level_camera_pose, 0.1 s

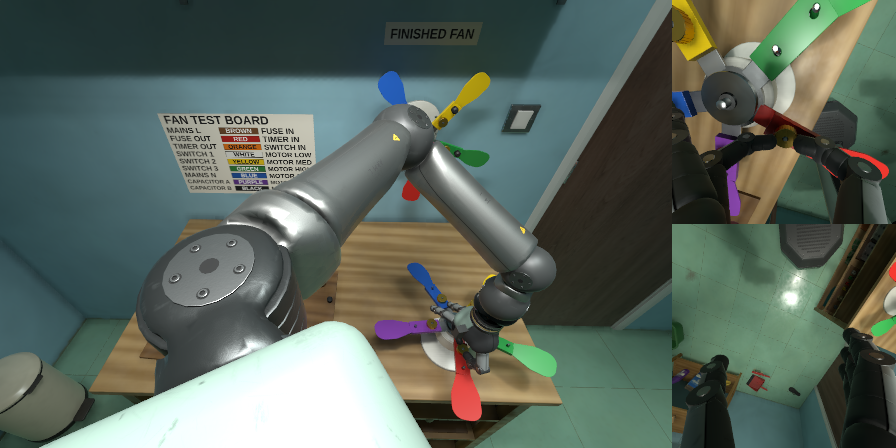R 538 336 -120, 0 100 0, -44 0 90, 126, tips 0 -75 145, 23 74 147, 0 74 147, -23 74 147. L 288 671 308, -1 100 7, 22 7 -97, 16, tips 0 19 129, 23 -103 128, 0 -15 130, -23 -103 128. Base. Head 64 42. Camera 788, 0 67 74, 100 0 0
R635584220500600500456500590126t500500500i500500500m500500500r500500500 L572668327499600507522507403016t500500500i500500500m500500500r500500500 B500500500 E500500

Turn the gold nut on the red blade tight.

L573668327501600508506508400001t500481487i500499500m500528480
